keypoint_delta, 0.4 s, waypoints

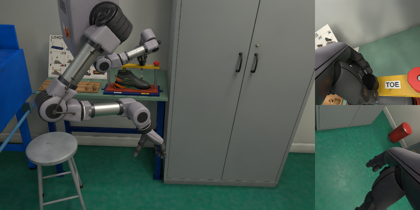R -11 809 945, -22 96 -20, 84 29 47, 96, tips 15 -12 123, 26 105 124, 5 106 125, -16 106 122, -40 102 103. L -68 700 1711, 1 100 0, 46 0 -89, 33, tips 15 -23 125, 23 -71 125, 5 -72 126, -11 -40 66, -27 -38 59. Base. Camera 1691, 2 51 86, 100 -4 0

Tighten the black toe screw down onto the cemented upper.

R500500499499500501499500501t500500500i500500500 L500501499484500515513500484t503467488i499517495m500517493r500500497l500500497
